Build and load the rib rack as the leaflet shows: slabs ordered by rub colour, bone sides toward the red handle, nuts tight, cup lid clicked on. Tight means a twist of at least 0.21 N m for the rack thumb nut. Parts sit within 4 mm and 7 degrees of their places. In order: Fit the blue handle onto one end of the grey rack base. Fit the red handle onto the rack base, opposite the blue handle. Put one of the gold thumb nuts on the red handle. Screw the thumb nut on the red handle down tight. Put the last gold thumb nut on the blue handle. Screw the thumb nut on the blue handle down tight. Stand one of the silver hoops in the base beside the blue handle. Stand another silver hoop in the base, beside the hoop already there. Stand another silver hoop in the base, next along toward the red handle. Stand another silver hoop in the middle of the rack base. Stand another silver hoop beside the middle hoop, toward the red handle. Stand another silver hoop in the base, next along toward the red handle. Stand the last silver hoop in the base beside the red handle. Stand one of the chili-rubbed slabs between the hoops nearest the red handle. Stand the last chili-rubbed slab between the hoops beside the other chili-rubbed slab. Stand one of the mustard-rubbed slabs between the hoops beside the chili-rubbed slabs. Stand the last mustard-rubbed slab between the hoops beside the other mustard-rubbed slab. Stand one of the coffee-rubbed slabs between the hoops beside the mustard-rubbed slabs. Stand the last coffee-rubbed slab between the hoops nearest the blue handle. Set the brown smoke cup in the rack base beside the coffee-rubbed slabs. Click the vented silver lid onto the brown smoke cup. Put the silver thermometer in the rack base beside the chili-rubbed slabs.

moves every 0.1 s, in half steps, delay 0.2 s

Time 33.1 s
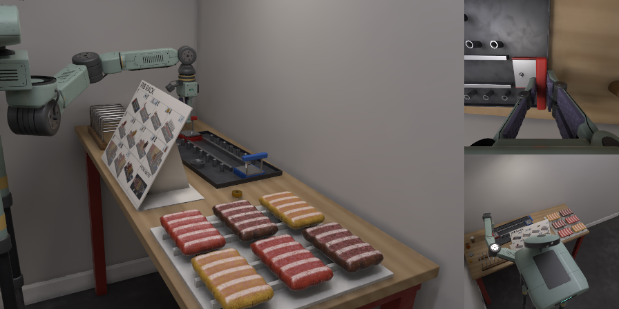C519 R461605657501600498447503585015e375556629

R503506503
R502506500
hold
hold
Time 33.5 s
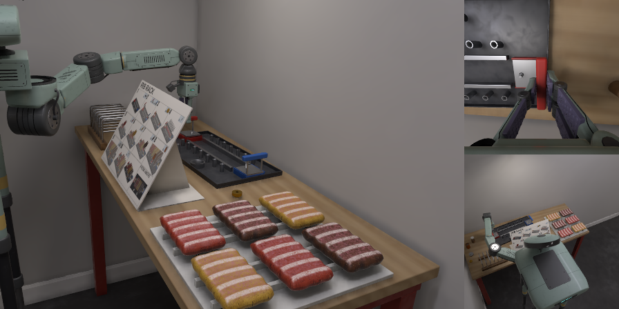C519 R461606657500600498447502585015e376556629

R500502500
R500504500500502498500
R500506500
hold
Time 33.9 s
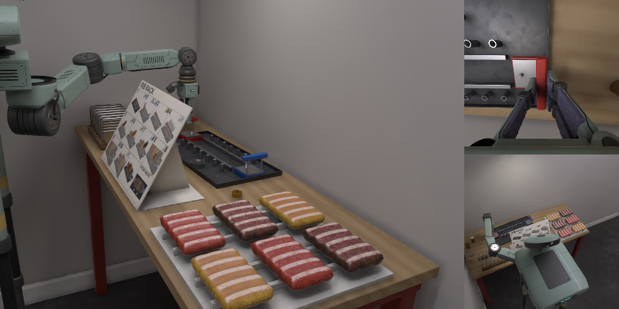C519 R461606657501600499448502585015e375556630

R502508500500500498500
hold
hold
hold
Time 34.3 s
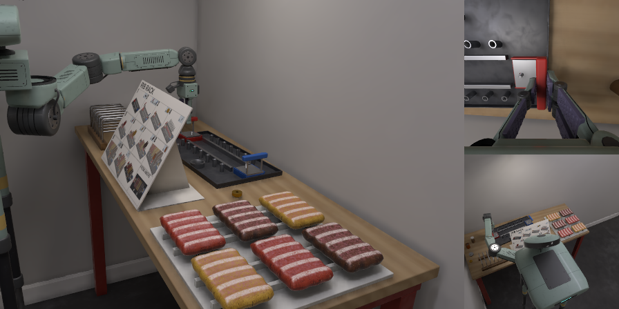C519 R461606656502600499448502586015e375556630

R500506500502502500500
R502506500
hold
R498506501
hold
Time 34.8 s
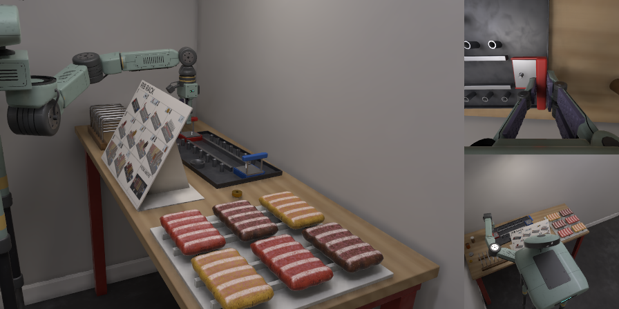C519 R461606656501600500449501586015e375556629

R497506505
R499508506
R501508504
R502506500
